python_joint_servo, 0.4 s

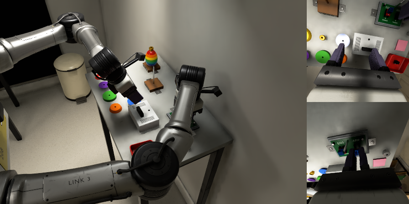R joints 83 15 -81 65 -99 93 -131, 642 -71 54, 0 0 -100, 1 -100 -1, 12. L joints 86 29 -84 119 -119 94 88, 498 67 108, 47 0 -88, 1 -100 1, 66. Torso joints 324. Base. Camera 299 -545 684, 30 65 -70, 91 -42 -1
right.servo_j([1.449, 0.257, -1.418, 1.136, -1.725, 1.628, -2.283])
right.gripper.move(0.012)
left.servo_j([1.506, 0.513, -1.472, 2.072, -2.078, 1.638, 1.528])
left.gripper.move(0.066)
torso.move(0.324)
base.move(0.000, 0.000, 0.000)

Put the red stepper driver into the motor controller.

right.servo_j([1.445, 0.250, -1.420, 1.123, -1.728, 1.622, -2.288])
right.gripper.move(0.000)
